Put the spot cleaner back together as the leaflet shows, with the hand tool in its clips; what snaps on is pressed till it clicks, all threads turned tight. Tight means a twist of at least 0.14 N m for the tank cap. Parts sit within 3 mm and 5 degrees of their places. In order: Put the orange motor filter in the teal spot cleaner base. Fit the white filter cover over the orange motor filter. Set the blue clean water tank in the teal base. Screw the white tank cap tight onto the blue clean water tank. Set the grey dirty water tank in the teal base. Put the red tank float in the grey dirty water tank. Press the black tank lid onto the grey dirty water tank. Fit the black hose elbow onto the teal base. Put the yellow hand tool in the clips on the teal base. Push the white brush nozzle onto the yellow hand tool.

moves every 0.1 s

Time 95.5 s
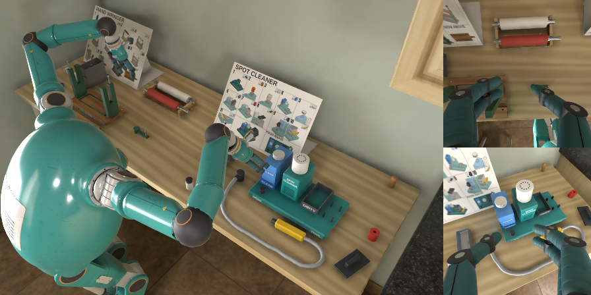C544 R526742491555576534553500415051t500465645i512534646m488534646e480704398 L401743622517597517571501429050t500534645i512467647m488467647e320706614

hold
hold
hold
L494490506t500503501i500497500m500497500
L487482514t500511501i500489500m500489500
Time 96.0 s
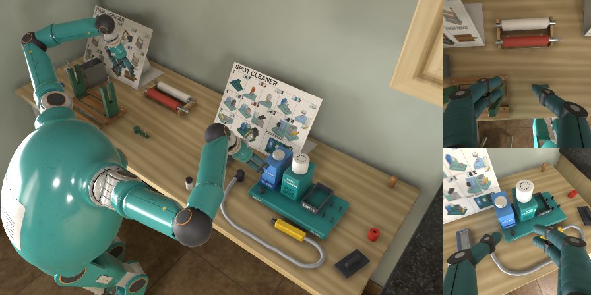C544 R526742491555576534553500415051t500465645i512534646m488534646e480704398 L399740624517597518571501429053t500536645i512466647m488465647e319706613

L476486524t500512500i500487500m500488500
L468495534i500490500
L464502538m500495500
L463505539t500502500
L463506538500499500500
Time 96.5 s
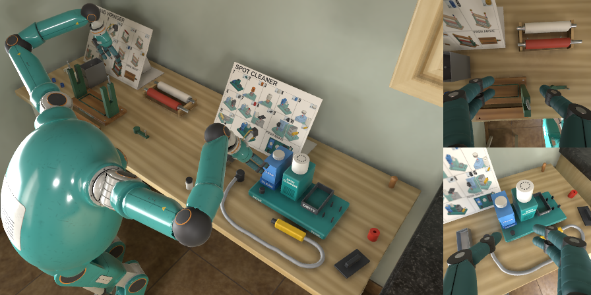C544 R526742491555576534553500415051t500465645i512534646m488534646e480704398 L381739643517597517571500429075t500547645i512454647m488454647e307704605

L463506538
L463506538500500500500e490501492
L464507537
L464507538
L464507538
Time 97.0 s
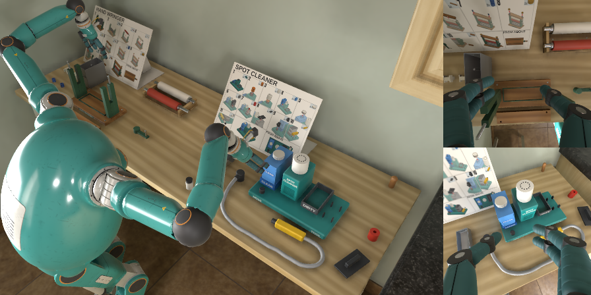C544 R526742491555576534553500415051t500465645i512534646m488534646e480704398 L361743664517597517571500430076t500547645i512454647m488454647e302703601

L463507538
L465508538
L466513537500499500500
L468518534
L472528528
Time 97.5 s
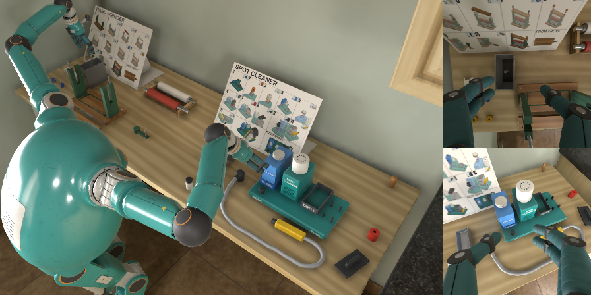C544 R526742491555576534553500415051t500465645i512534646m488534646e480704398 L342750685518597517572499430076t500547645i512454647m488454647e306705605

L480535521
L489535512
L496528504
L499515500
L500504499
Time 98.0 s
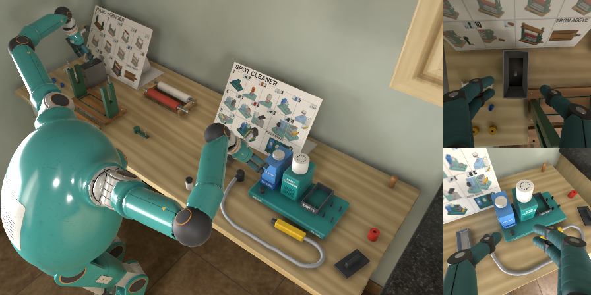C544 R526742491555576534553500415051t500465645i512534646m488534646e480704398 L338764689517597518572500430076t500547645i512454647m488454647e308707607

hold
hold
L497509499500499500500
L493518497499498501500
L493522498499498501500
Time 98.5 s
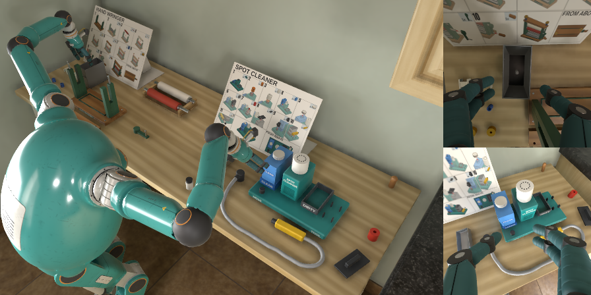C544 R526742491555576534553500415051t500465645i512534646m488534646e480704398 L337768688516597517573500431076t500547645i512454647m488454647e308707607

L496523500
L500520501
L501516501
L501509501
hold
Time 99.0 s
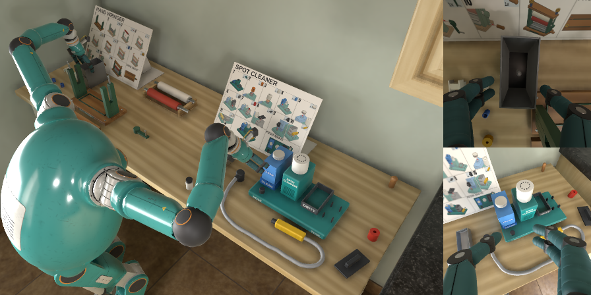C544 R526742491555576534553500415051t500465645i512534646m488534646e480704398 L336778689516597517573500432076t500547645i512454647m488454647e308708608

hold
Lt500496500i500504500m500504500
Lt500495500i500505500m500505500
Lt500495500i500505500
Lt500495500i500505500m500505500
Lt500495500i500505500m500505500
